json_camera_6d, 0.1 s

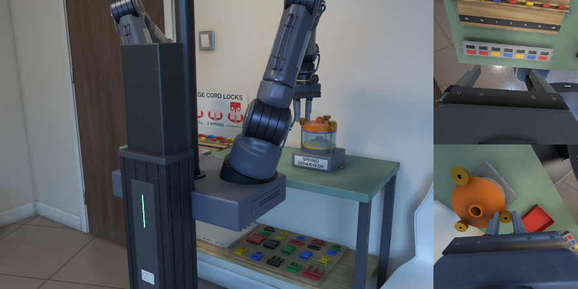R 302 -93 1458, 2 97 24, -96 8 -26, 27. L -205 -168 1697, 2 97 24, 81 13 -57, 110. Base. Camera 442, -2 -97 -24
{"right": {"position": [0.302, -0.093, 1.458], "rotation": [0.269, 0.230, -0.935, -0.963, 0.083, -0.257], "gripper": 0.027}, "left": {"position": [-0.205, -0.168, 1.697], "rotation": [0.584, -0.206, 0.785, 0.811, 0.126, -0.571], "gripper": 0.110}, "base": [0.000, 0.000, 0.000]}

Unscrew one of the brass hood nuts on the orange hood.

{"right": {"position": [0.302, -0.093, 1.458], "rotation": [0.685, 0.164, -0.710, -0.729, 0.178, -0.661], "gripper": 0.016}, "left": {"position": [-0.205, -0.168, 1.697], "rotation": [0.584, -0.207, 0.785, 0.811, 0.126, -0.571], "gripper": 0.110}, "base": [0.000, 0.000, 0.000]}
